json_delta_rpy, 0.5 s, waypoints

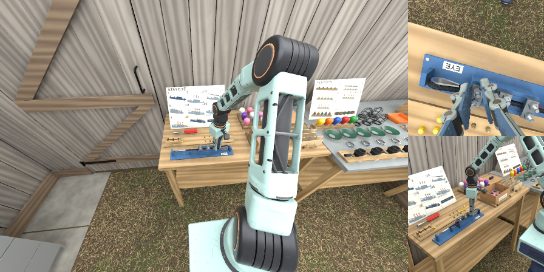R 509 -14 81, 1 0 -100, -50 87 0, 18. Base. Camera -1 125 725, 68 -8 -73, -12 -99 0

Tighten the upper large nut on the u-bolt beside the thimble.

{"arm": {"position": {"x": 2.5, "y": -2.0, "z": -3.9}, "rotation": {"roll": -0.1, "pitch": 0.0, "yaw": 27.0}}, "base": {"forward": 0.0, "left": -0.3, "turn_left": 0.0}}
